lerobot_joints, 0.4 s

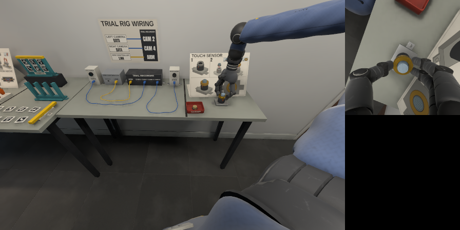R joints -27 117 16 104 -71 20 118, 634 -653 71, 0 0 -100, 100 -1 0, 43, tips 0 -34 176, 15 32 178, -15 32 178. Torso joints 576. Base. Camera 130 -44 548, 67 -31 -68, -43 -90 0
{"j1.pos": -27.4, "j2.pos": 116.9, "j3.pos": 16.2, "j4.pos": 103.8, "j5.pos": -70.8, "j6.pos": 19.5, "j7.pos": 117.8, "grip.pos": 28, "thumb_x.pos": 0.0, "thumb_y.pos": -33.6, "thumb_z.pos": 176.1, "index_x.pos": 15.2, "index_y.pos": 31.5, "index_z.pos": 177.7, "middle_x.pos": -15.2, "middle_y.pos": 31.8, "middle_z.pos": 177.7, "t1.pos": 576.4, "forward.pos": 0.0, "left.pos": 0.0, "turn_left.pos": 0.0}

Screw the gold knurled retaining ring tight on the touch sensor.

{"j1.pos": -27.6, "j2.pos": 116.3, "j3.pos": 17.0, "j4.pos": 103.5, "j5.pos": -71.2, "j6.pos": 19.5, "j7.pos": 156.9, "grip.pos": 18, "thumb_x.pos": 0.0, "thumb_y.pos": -22.0, "thumb_z.pos": 173.1, "index_x.pos": 15.2, "index_y.pos": 23.6, "index_z.pos": 175.7, "middle_x.pos": -15.2, "middle_y.pos": 23.2, "middle_z.pos": 175.7, "t1.pos": 576.4, "forward.pos": 0.1, "left.pos": -0.1, "turn_left.pos": 0.0}
